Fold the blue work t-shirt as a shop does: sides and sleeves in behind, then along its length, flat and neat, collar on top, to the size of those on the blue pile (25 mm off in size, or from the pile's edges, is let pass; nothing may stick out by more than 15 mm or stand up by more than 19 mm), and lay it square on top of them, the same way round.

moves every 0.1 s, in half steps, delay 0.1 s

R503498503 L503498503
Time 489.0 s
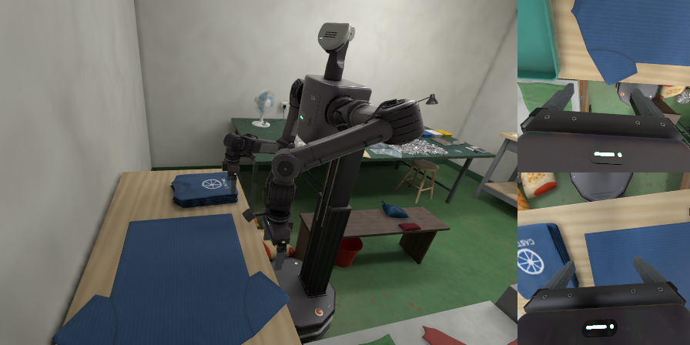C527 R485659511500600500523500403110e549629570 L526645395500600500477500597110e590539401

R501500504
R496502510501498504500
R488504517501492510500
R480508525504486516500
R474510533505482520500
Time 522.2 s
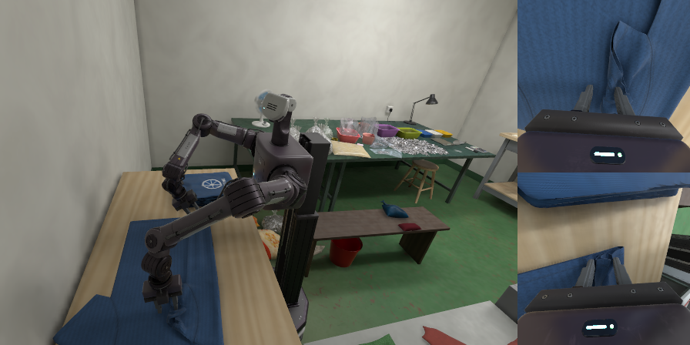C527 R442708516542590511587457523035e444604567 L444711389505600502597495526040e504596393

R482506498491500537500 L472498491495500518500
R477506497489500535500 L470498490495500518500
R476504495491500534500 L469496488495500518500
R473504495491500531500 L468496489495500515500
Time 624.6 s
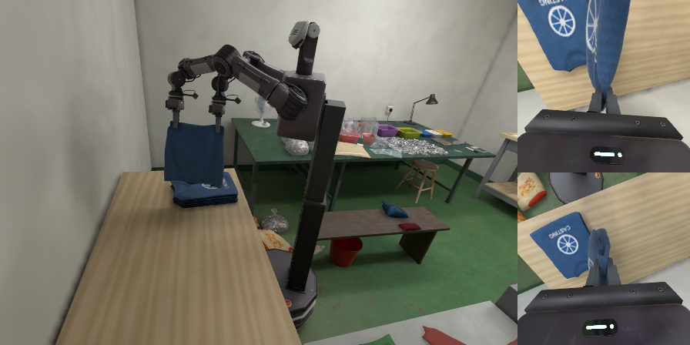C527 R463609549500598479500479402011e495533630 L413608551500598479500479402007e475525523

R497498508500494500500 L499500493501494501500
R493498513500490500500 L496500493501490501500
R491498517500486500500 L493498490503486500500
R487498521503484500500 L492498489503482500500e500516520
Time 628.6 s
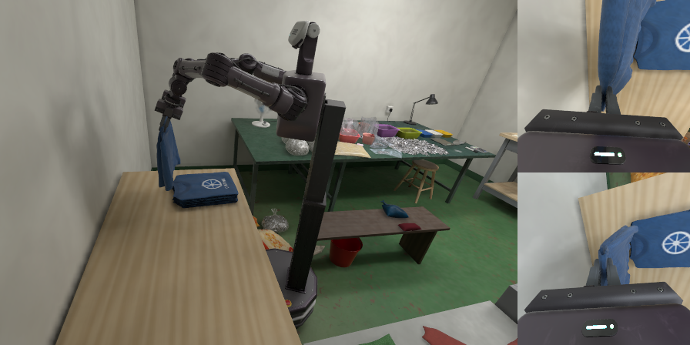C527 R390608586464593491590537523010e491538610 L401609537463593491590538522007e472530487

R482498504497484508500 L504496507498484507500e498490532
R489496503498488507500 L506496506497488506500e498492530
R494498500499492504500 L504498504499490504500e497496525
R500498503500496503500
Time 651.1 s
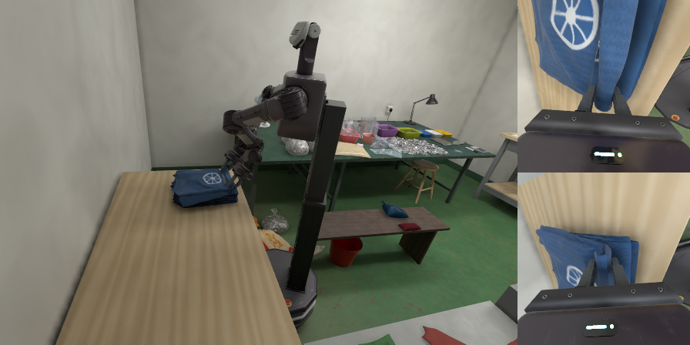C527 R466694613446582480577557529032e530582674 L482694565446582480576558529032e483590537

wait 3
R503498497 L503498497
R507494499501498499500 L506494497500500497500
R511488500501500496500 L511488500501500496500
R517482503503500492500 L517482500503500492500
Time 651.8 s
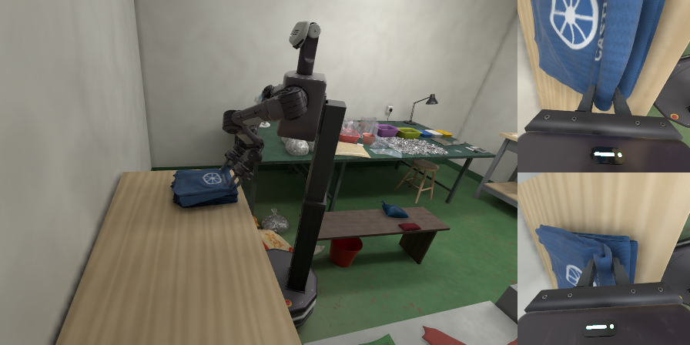C527 R467693613448583480577556529032e531581674 L483693566448583480577556529032e482590536

R521476505506500489503 L523478500503500489503
R523472506506500486500 L524472499506500486500
R523468506506500483508 L527468496507500485508
R517458503506500483500 L521460490507500485500e469452480
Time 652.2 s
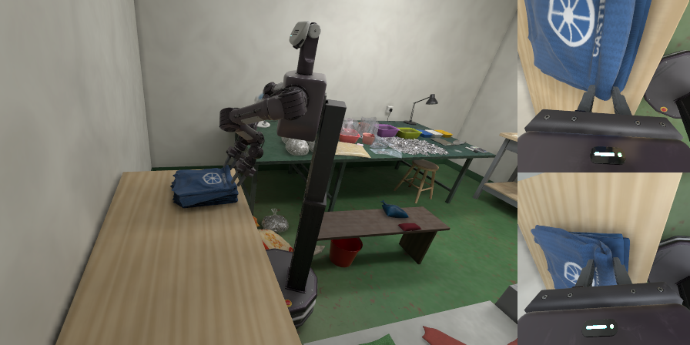C527 R471687615457589483583546532040e532576677 L488687566456588484583547531032e478586532

R510448499506500483505 L516450485506500483513e468428487
R497440497507500485500 L503440480505500485500e465412481
R483434494506500486505 L489434474505500485505e467414463
R468432487504500487500 L474432470504498487500e466404450
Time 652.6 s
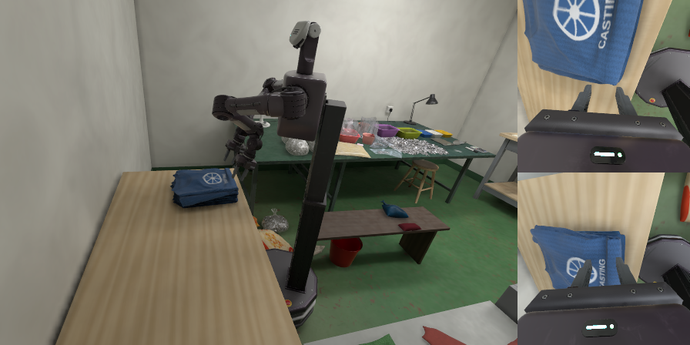C527 R471675615467593487587536533050e529569677 L488675562467594487588535533050e470568526

R457432481506500486500 L461434468504498487500e473410437
R452440479506500486500 L455442471504500487500
R452450479504500487500 L455452477504500487500
R459464484504500490500e450476462 L461464482504500487500
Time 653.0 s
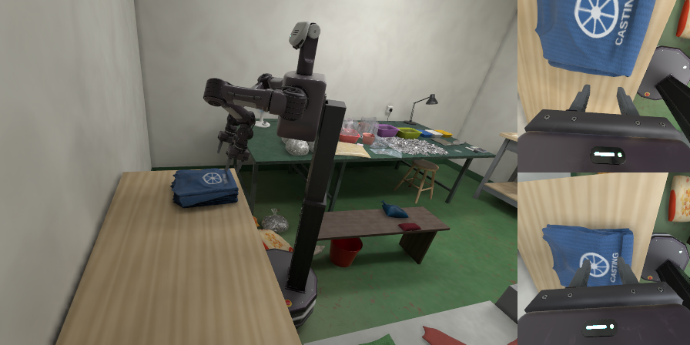C527 R460662611476597491590526535050e519563671 L479662556476597491590526535050e466553511

R469476488504500490500e458482468 L469476488503500492500
R485488493 L485488493501500496500
hold
L503498500
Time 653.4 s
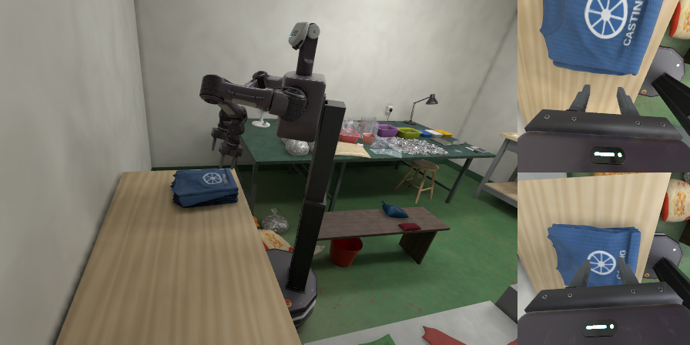C527 R456659609481598493591521535050e513561667 L474659555481598492591521535050e466550503

L503500500
R503500500
hold
R501500499
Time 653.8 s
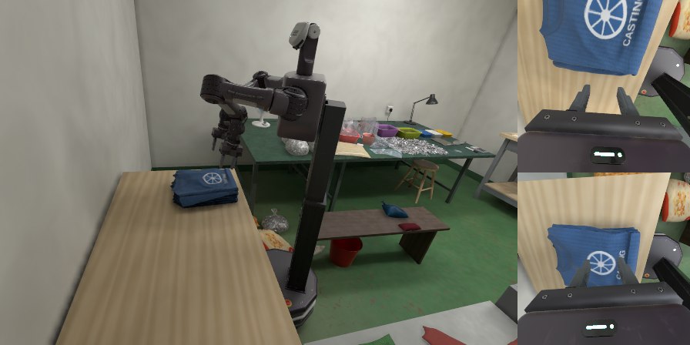C527 R456659609480598492591521535050e513561667 L474659555481598492591521535050e466550504

R501502499 L500502497
hold
hold
hold
B502500502
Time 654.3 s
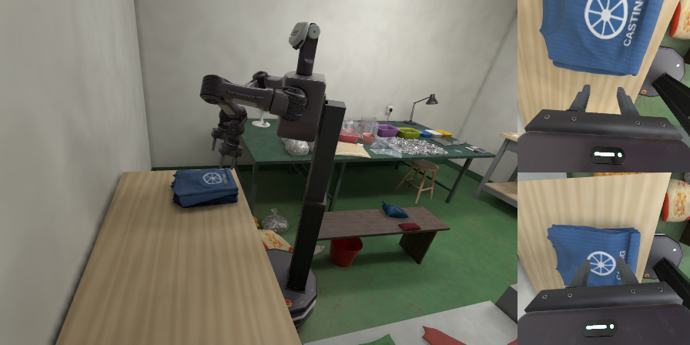C527 R456659609481598492591521535050e513561667 L474660555481598492591521535050e466550504

R501498499 B508502508
B517505518
L497500497 B526508527
B534510535
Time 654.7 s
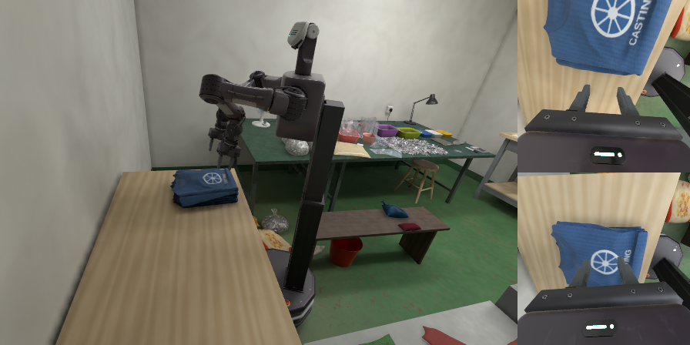C527 R447659604480598491589521539050e501561663 L468659550481598491590521539050e461550498

L494502494 B539512540
B541514543
B541514543
B539513542
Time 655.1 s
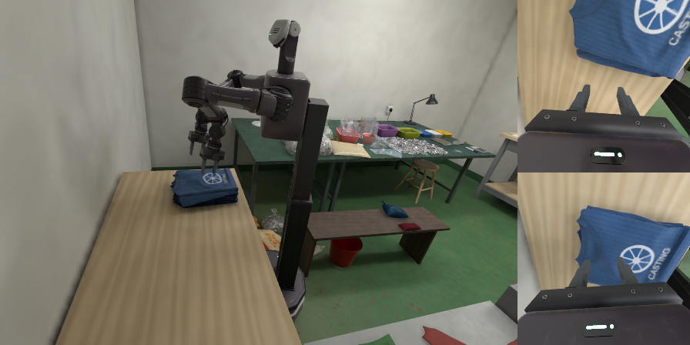C527 R421660585482598489584521551050e469561651 L449660534483598489584521550050e451550482

B536511538
B531510533
B524507525
B515505516
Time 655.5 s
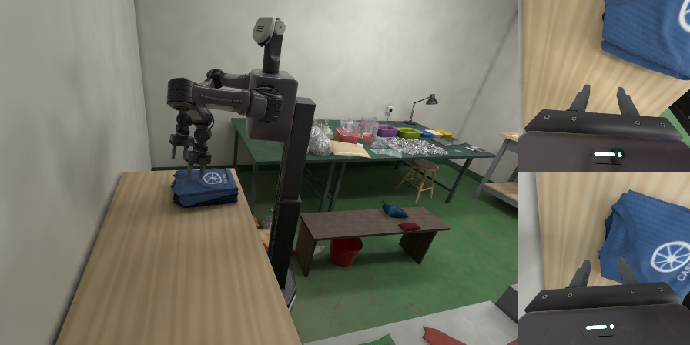C527 R405660568484598487578521559050e445561639 L438660520484598487578521559050e444550469

B506502507
hold
hold
hold
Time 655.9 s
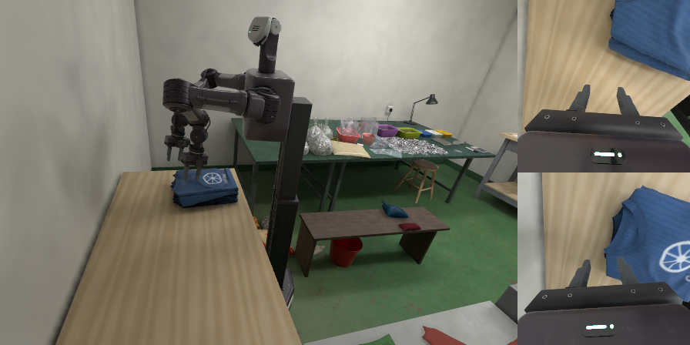C527 R404659566483598487577521560050e443561638 L438659519483598487578521560050e444550467

hold
hold
hold
hold
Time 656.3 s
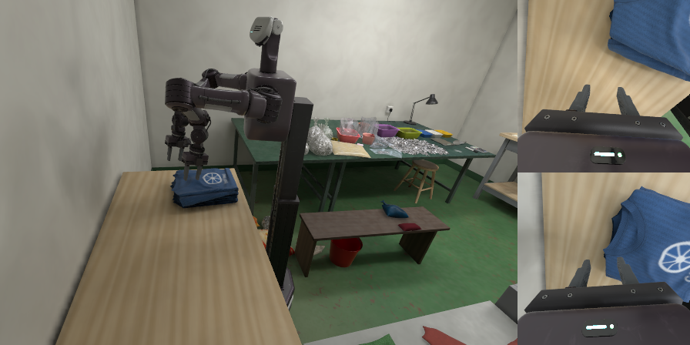C527 R403660566484598487577521560050e442561637 L437660519484598487578521560050e444550467

hold
hold
R504500496501498499500 L504500496500506500500
R504502493503496497500 L504504490503512500500
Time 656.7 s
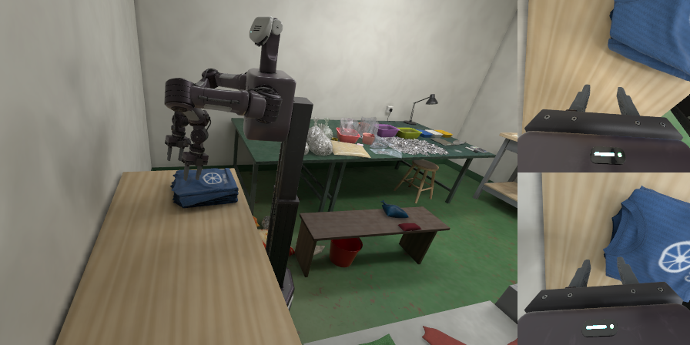C527 R404659566484598487577520560050e442561637 L437659519484598487579521558050e444550467

R506506486504494499500 L506506483503518500500
R510506482506494497500 L507506479504524501500
R512508480506492497500 L510508476506530500500
R513510479507490496497 L510508476506532500500
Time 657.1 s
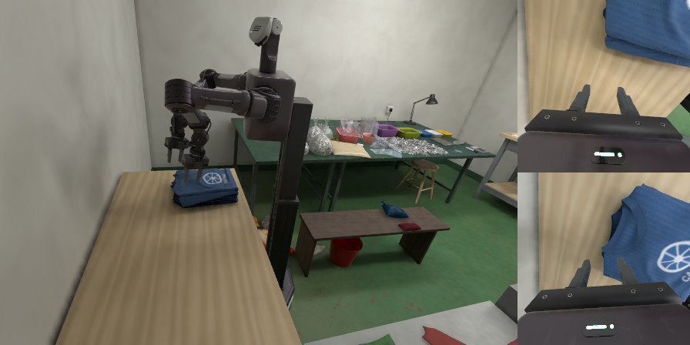C527 R405661563487599490574517565050e440562632 L438661515482598493588519544050e446550460

R513512479507490496500 L512508478506532500500e522508448
R512512480507490496500 L510510479506532500500e528520440
R512512480507490496500 L510512482506534500500e534526437
R512514480507490496500 L510512482506534500500e538528438
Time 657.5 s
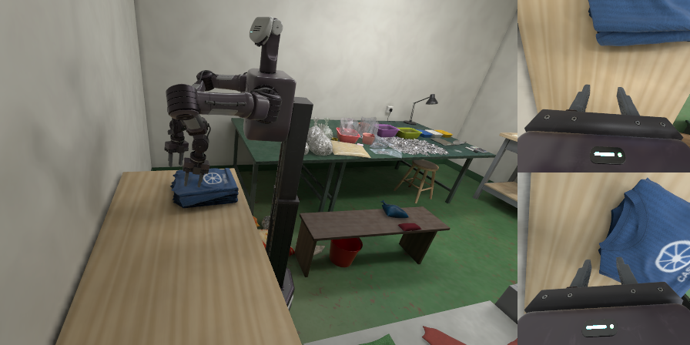C527 R407664558491599495570510571047e437563625 L440664510481598502596518522050e452553447

R513514479507490496500 L512510483506534500500e538528441
R513516479507492496500 L512510486506534500500e538526447
R512516480506492497500 L510510487506532500500e535516458
R513518482504490496500 L509512489506532500500e535518461
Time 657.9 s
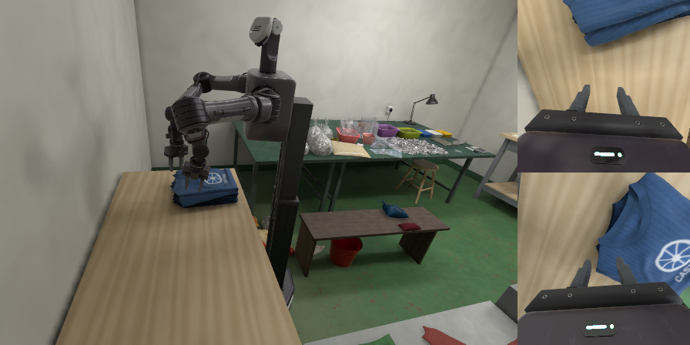C527 R410668554494600500565504576047e434565617 L442666507483598511599517498050e461558436

R512518480504490496500 L509512492506534503500e536520465
R513520479504492496500 L509514492504534504500e532518472
R513520479501492496500 L507512493504532507500e532518475
R513520479501490496500 L507512493504532507500e532516472
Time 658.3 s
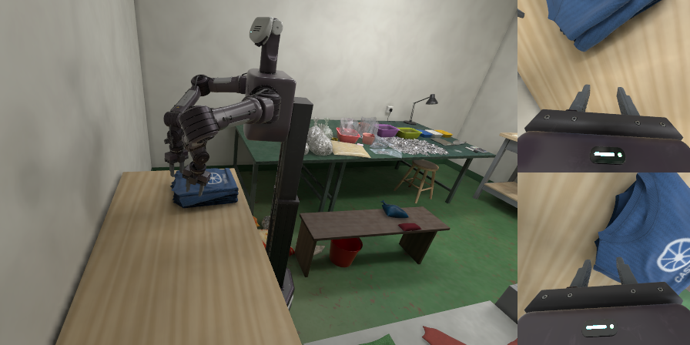C527 R412673549497600502559500581047e433568610 L443669505484597519594521474050e468562429

R513522479503490497500 L510512493504534507500e532516478
R513524479503492497497 L506512494504534507500e527514482
R513526479503492497497 L507514496504532507500e524514485
R512526480503492497497 L507512496505532509500e526512486
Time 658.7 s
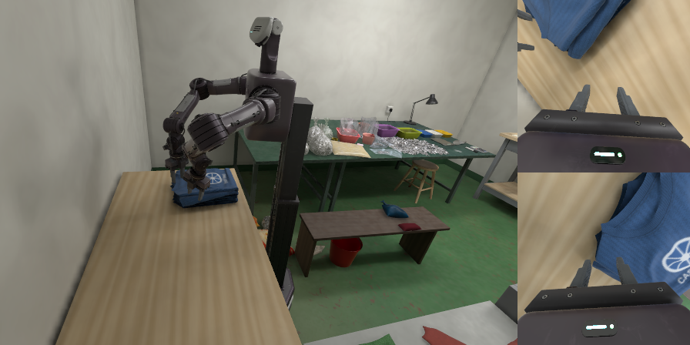C527 R414678544500600504553496584047e433571602 L445672503485595526584527453050e475565424

R513528479501492496500 L509514497504532507500e523514486
R513528479501490496500 L509514497504532507500
R512526480503492497500 L507512499504530507500
R512524483503494497500 L507510502503526506500
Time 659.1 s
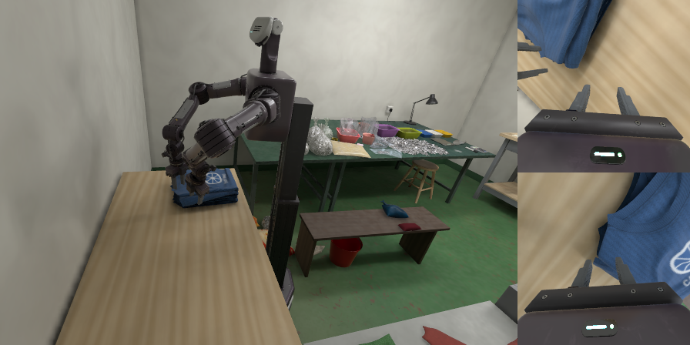C527 R417685539503600507548493588044e434575594 L446676502486593533569533435050e479567422

R509518489501494499500 L507510502501520504500
R507512493501496499500 L503506503503514503500
L503502503501508501500e506508497
R504500501 Le506508497
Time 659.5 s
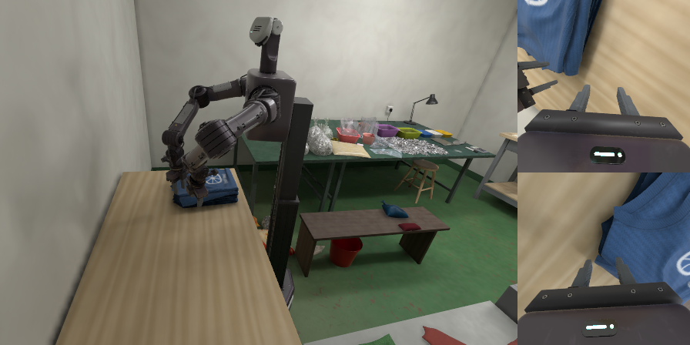C527 R418688536504600508545491589044e435577589 L446677502488593536560535428050e480568422

hold
R501498501
hold
hold
R503498503 L501498504
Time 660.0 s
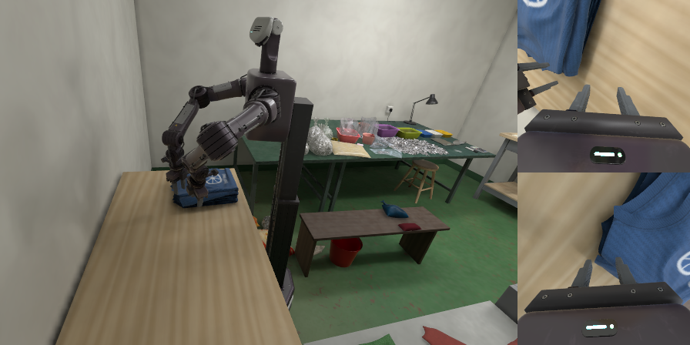C527 R418688536504600508545491589044e435577589 L447677502488593536560535428050e481569421

hold
R501498504 L501496504
hold
hold
